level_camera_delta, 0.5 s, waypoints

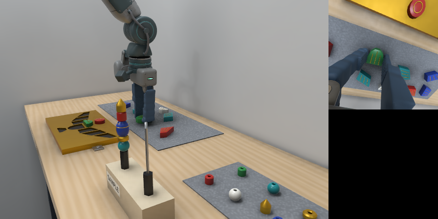R -77 248 801, -4 100 6, -52 -8 85, 39. Base. Camera 269, -1 28 96, 100 2 0

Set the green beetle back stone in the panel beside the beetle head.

R436470481499500499493 B500500500
